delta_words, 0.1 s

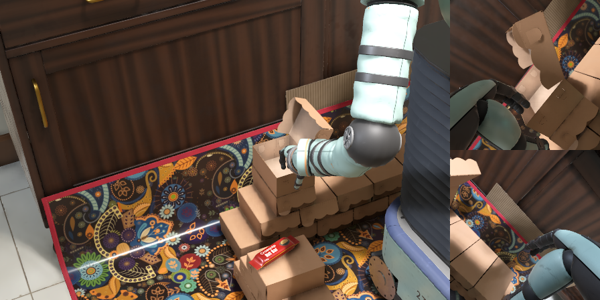R 419 983 1416, 0 100 0, -41 0 91, 81, tips 13 -10 103, 18 89 104, 3 90 105. L 99 1119 1295, -11 98 18, 28 20 -94, 49, tips 13 -9 104, 18 -70 105, 4 -71 105. Camera 1397, -3 62 78, 100 5 0

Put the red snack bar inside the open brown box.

R right 0 L left 13 down 7 near 48 tipnear 7 ccw 7 tipleft 1 open 1t500501500i500500500m500500500
